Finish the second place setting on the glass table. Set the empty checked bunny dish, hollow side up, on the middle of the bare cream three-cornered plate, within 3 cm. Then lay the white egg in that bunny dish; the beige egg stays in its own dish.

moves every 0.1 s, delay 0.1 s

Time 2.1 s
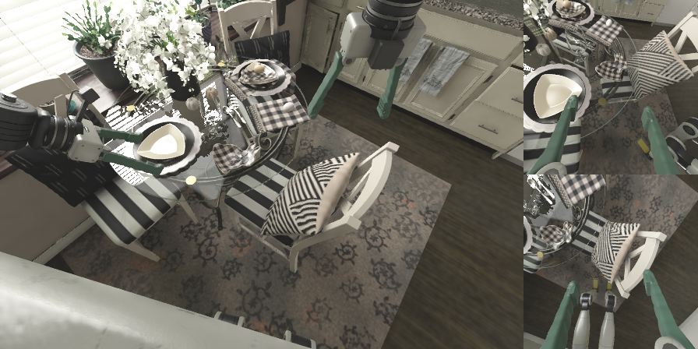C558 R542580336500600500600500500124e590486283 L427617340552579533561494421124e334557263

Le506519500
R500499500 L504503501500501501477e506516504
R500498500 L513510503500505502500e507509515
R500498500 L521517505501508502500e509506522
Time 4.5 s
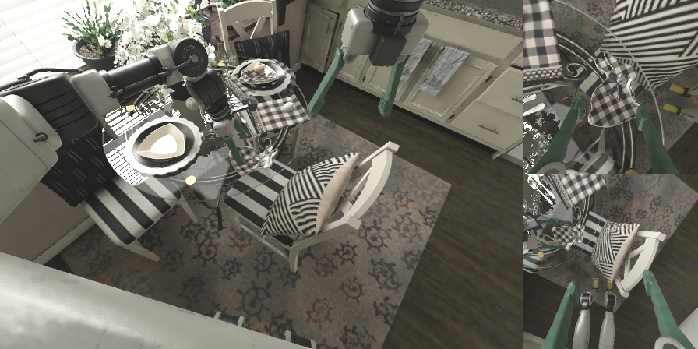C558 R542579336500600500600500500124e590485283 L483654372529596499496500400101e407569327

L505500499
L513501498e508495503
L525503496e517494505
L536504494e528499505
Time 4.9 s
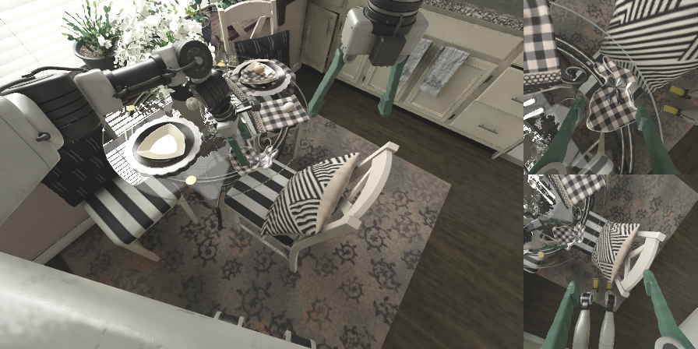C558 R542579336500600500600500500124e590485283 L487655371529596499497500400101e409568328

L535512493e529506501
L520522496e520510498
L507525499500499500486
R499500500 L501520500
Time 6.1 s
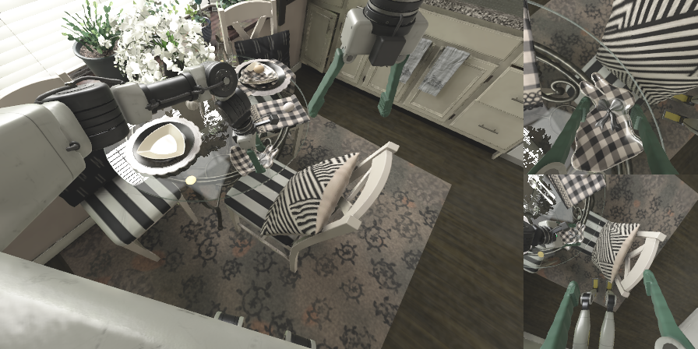C558 R542579336500600500600500500124e590485283 L499666369529596499498500400078e421572327

hold
hold
L500495500
L500487500
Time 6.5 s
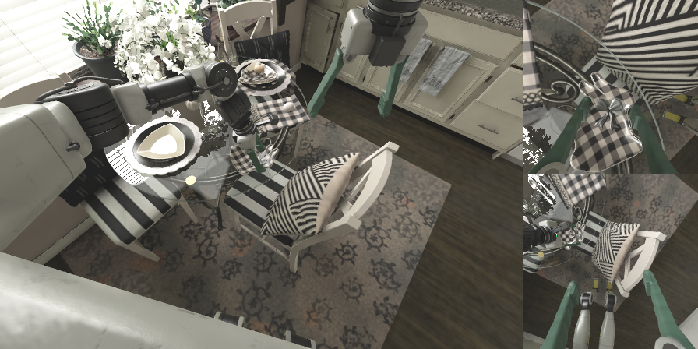C558 R542579336500600500600500500124e590485283 L499666369529596499497500400077e421572327

L495474500500499500500
L485464499500496500500
L471465499500492500500e463480503
L456478498500488500500e452484497
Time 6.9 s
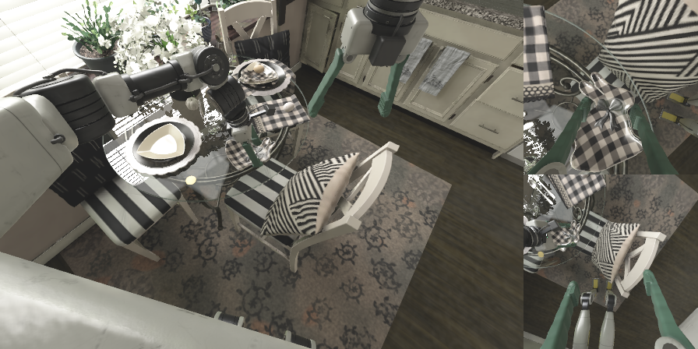C558 R542579336500600500600500500124e590485283 L495654368530595501502500400077e415569328

L447490496499486500500e447495489
L444496496499485500500e448499484
L444496498500485501500e452497482
L445495500500485500500e455495481
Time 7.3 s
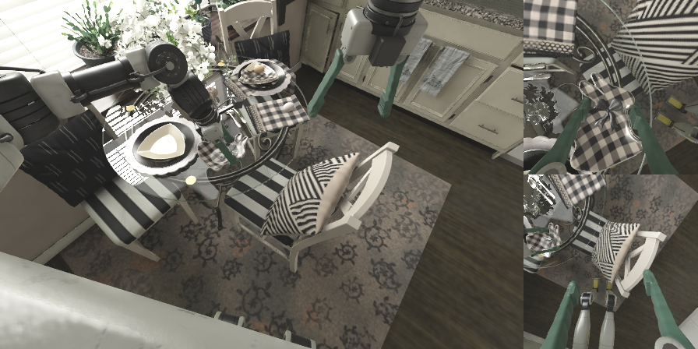C558 R542579336500600500600500500124e590486282 L472651367529595507524500403077e393566324

L445497501499484500500e459493481
L445497504500484501500
L446498510500485501500
L448499516500485500500
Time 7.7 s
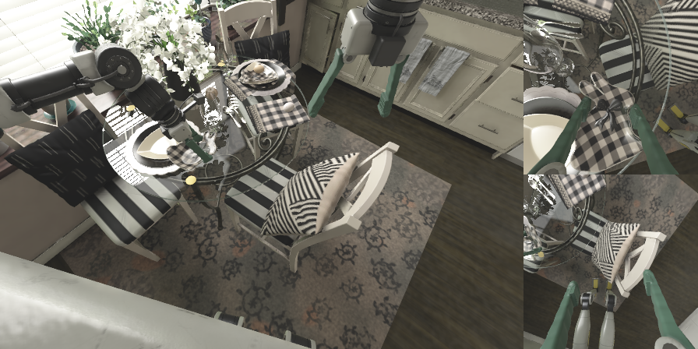C558 R542579336500600500600500500124e590485283 L448650369526595514546500411077e373564315

L450501523499484501500
L454502530500484502500
R501500500 L458503534500485501500
L462503537500487501500
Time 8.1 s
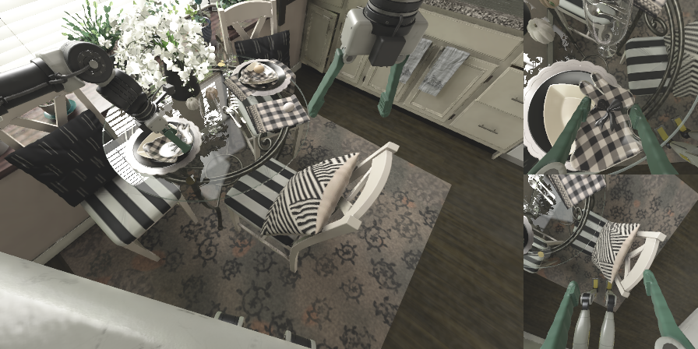C558 R542579336500600500600500500124e590485283 L427651380522596519566500425077e366562310

L469503533500490501500
L479502524
L489500514501498501500
L496499506
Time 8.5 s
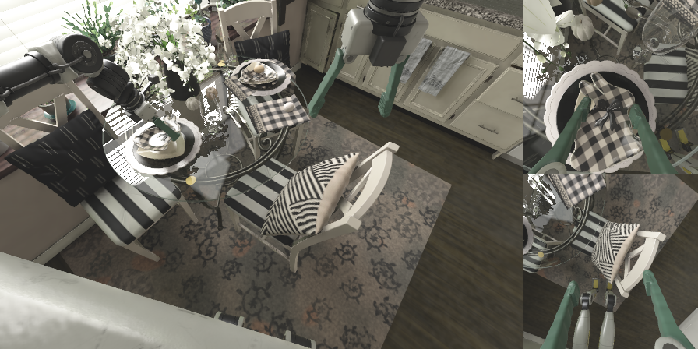C558 R542579336500600500600500500124e590485282 L415653393520596522574499433077e368561312

hold
hold
hold
hold
L500504498
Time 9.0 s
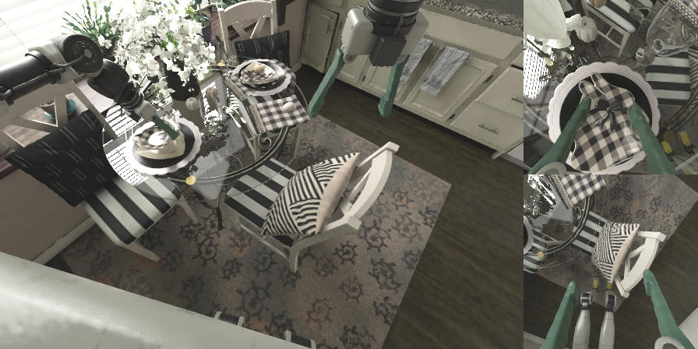C558 R542579336500600500600500500124e590485282 L414653394520595522575500434077e369561313

L500511497499500501500
L501516496
L501517497
L500514499
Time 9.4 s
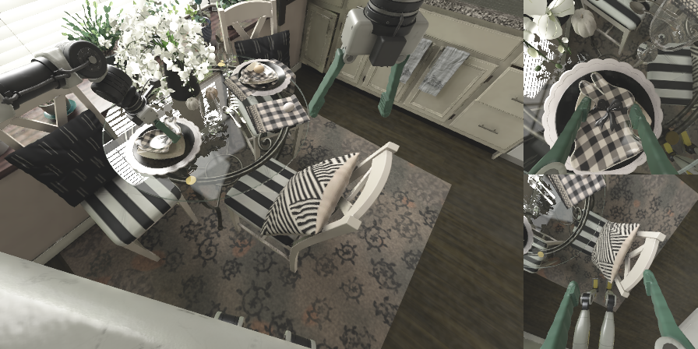C558 R542579336500600500600500500124e590485283 L414658393519596522575500434077e370563313

L500511499500500500514
L500505500
hold
hold
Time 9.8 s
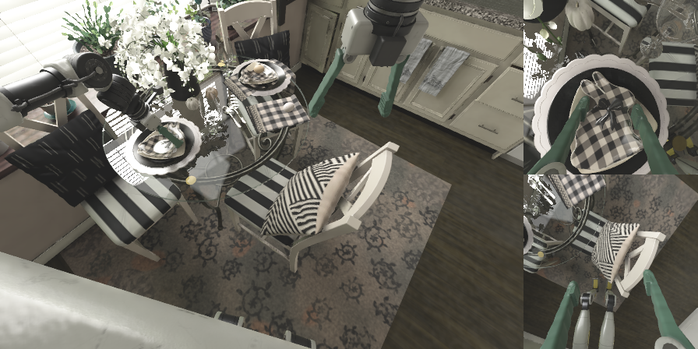C558 R542579336500600500600500500124e590485283 L415663393520596522575500433088e371566313

L500500499
L499493499
L499483497
L501469494500501500500
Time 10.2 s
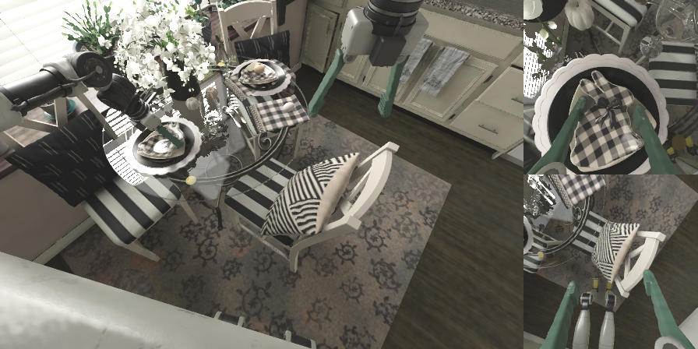C558 R542579336500600500600500500124e590485283 L414661393519596522575500434091e370565312

L507462490501502499500
R500500500 L521468484502503499500
L537480479503504499494
L546488478503505498500e498500498
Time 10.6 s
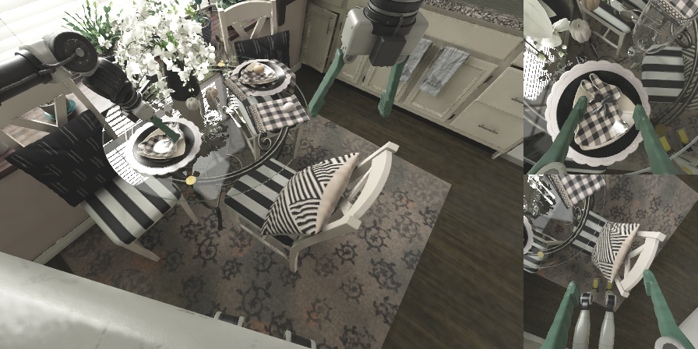C558 R542579336500600500600500500124e590485283 L418647388520595523573501432091e365561310

L548492478503505498490
L549494480503505498500
L550495484503505498494
L551496491504505498500
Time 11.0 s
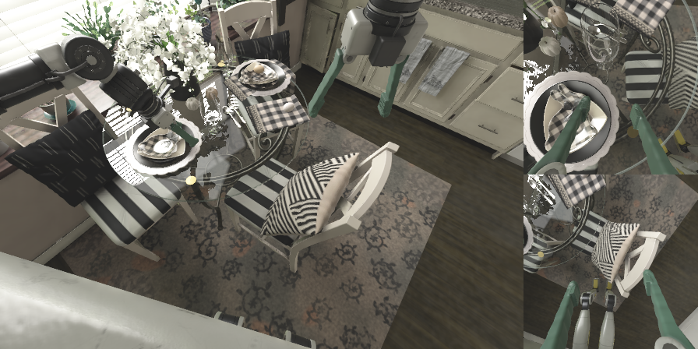C558 R542579336500600500600500500124e590486283 L439643379524593527568504427080e366562310

L553497497504505498494
L552499505504505498500e530508517
L551500513504505498495e533506518
L550501519504505498500e536507517
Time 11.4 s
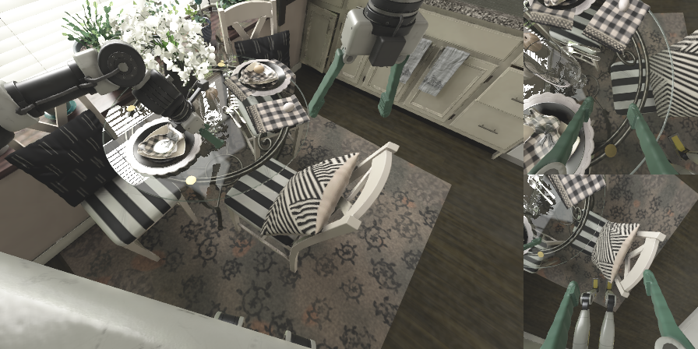C558 R542579336500600500600500500124e590486283 L462642377529591531563506422068e377567316

L548501523504505498500e538506516
L546502525504505498500e538505514
L546502527505505498491e539503513
L545502529505504498500
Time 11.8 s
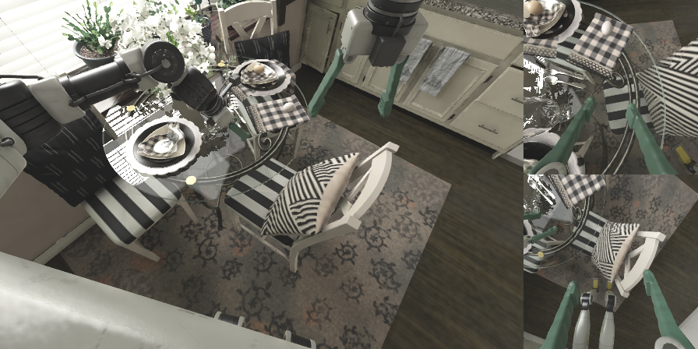C558 R542579336500600500600500500124e590485283 L483643386534588533557509418063e394569323

L544502529504504498500
L543502529504504498500
L540502527504503499500
L530501521503502499500
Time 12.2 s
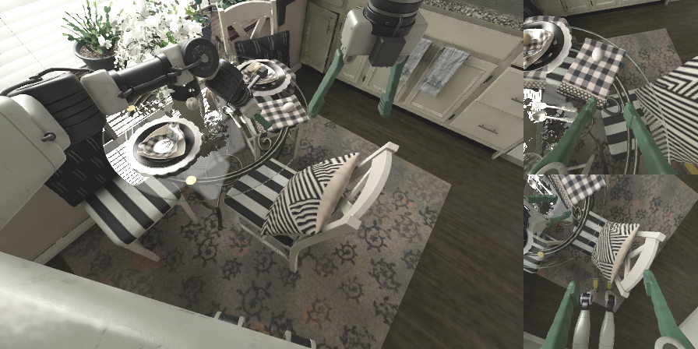C558 R542579336500600500600500500124e590486283 L503644398539585535551512415054e414569328

L520501514
L508501508
L502500503
hold
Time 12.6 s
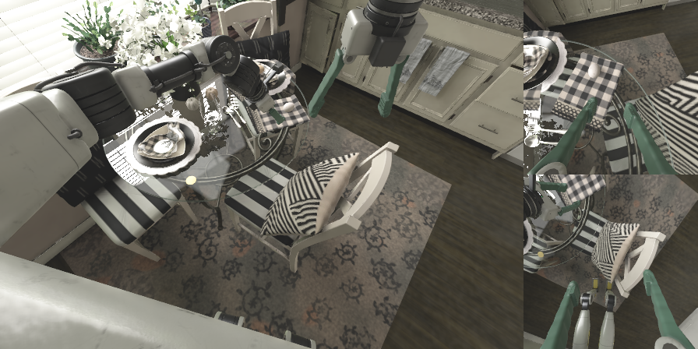C558 R542579336500600500600500500124e590486283 L513644405540584536549514414054e426567330

hold
L500500500
R500501500 L500499500
R500503500e502509503 Le499499502
R500506500e504516506 Le498501503
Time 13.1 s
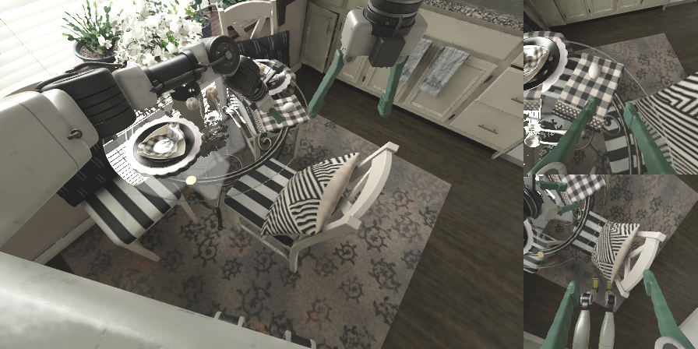C558 R542579336500600500600500500124e590486283 L513644405540584537550514414054e426568329

R500508500e504518506 Le498504503
R500509500e503517505 Le498505503
R500510500e503519505 Le498506503
R500512500e503520506 L500498500e497507504
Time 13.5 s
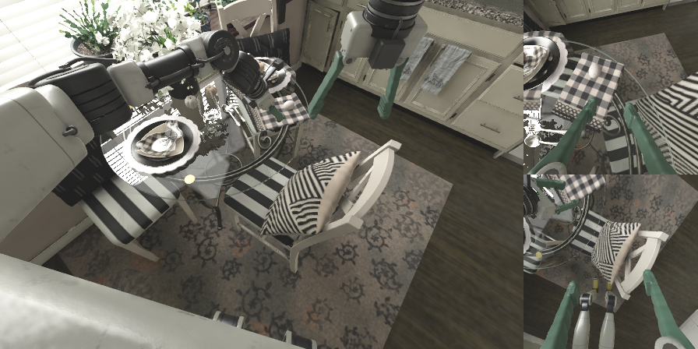C558 R542580335500600500600500500124e592489284 L513640404540584537550514414054e424565330

R500514500e503520505 Le497508504
R500516500499500500500e502519504 Le497509505
R500517500e502518504 Le497510506
R500518500e502519503 Le497511506
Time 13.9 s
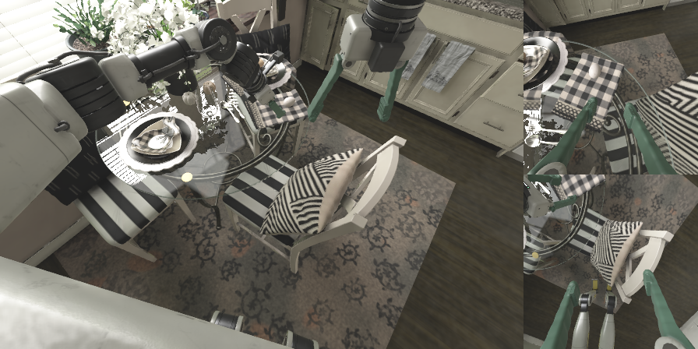C558 R541580333500600499600500500124e593492285 L512634403540584537550514414054e422563330

R500519500e503519503 Le497511506
R500520500e503519504 Le498511507
R500521501e503520504 L500499501e498511507
R500522500e504521504 Le498512507
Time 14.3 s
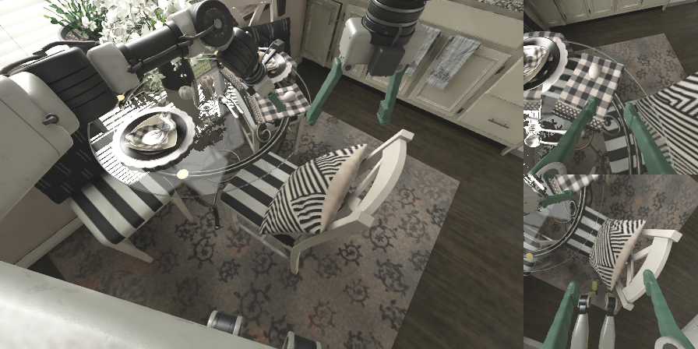C558 R541580331500600500600500500124e593492284 L512625400540584537550514414054e420559330

R500522500e504521504 Le498512507
R500522500e504521504 Le499512507
R500521500e504521504 Le499512507
R500520500e504520504 Le499512508
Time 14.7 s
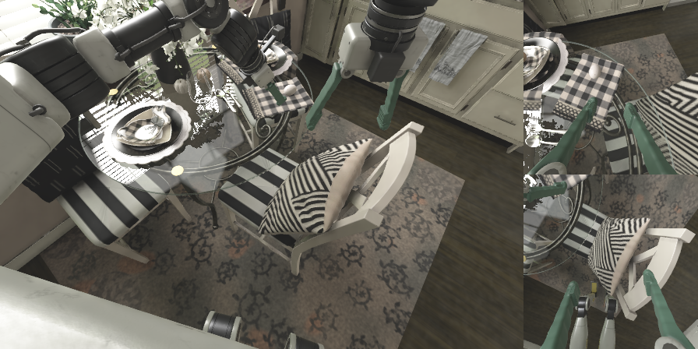C558 R540580328500600499600500500124e594492283 L511616398540584537550514414054e418555330

R500521500e504521504 Le499512508
R500520500e504521504 L500500500e500512508
R500520500e503520504 Le500512508
R500520500e503520504 Le501512508
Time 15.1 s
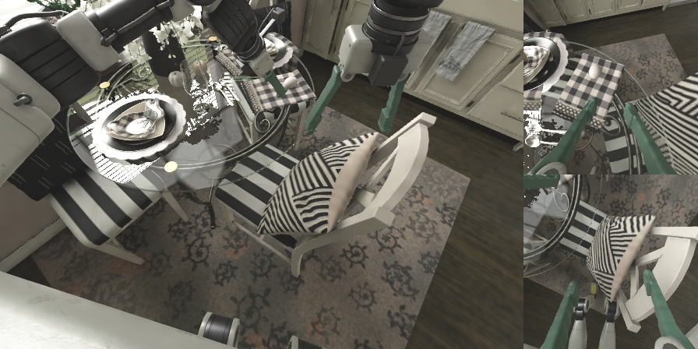C558 R539579325500600500600500500124e595491282 L510605394540584537550514414054e417550330

R500519500e503520504 Le501512508
R500518500e503519504 Le502511508
R500516500e503518504 L500500500e502511508
R500515500e503517503 L500501500e502510508
